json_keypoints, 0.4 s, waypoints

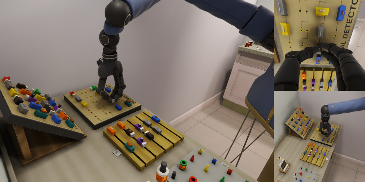R 813 -39 842, -2 -2 -100, -68 -73 3, 9, tips 0 -16 175, 15 15 178, -15 15 178. Base. Camera 666 664 1261, 4 -88 -47, -99 -8 7
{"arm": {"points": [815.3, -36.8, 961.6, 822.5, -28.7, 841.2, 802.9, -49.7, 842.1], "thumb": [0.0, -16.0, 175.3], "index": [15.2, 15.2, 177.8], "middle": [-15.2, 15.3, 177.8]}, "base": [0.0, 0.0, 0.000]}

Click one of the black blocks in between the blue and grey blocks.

{"arm": {"points": [815.3, -36.8, 957.7, 819.5, -31.9, 837.4, 805.9, -46.6, 838.0], "thumb": [0.0, 20.9, 152.9], "index": [15.2, -16.8, 160.9], "middle": [-15.2, -17.2, 161.3]}}
